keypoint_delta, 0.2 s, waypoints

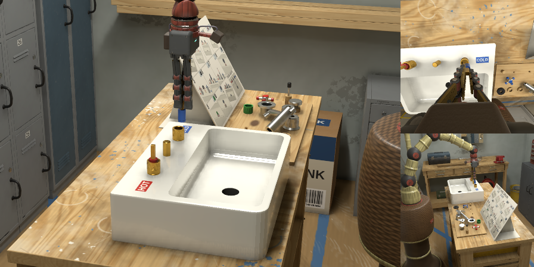R -30 530 1537, 0 100 1, 25 -1 97, 7. Base. Camera 1606, 1 37 93, 100 -2 0

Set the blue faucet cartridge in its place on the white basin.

R494505496500499505496500491 B500501500
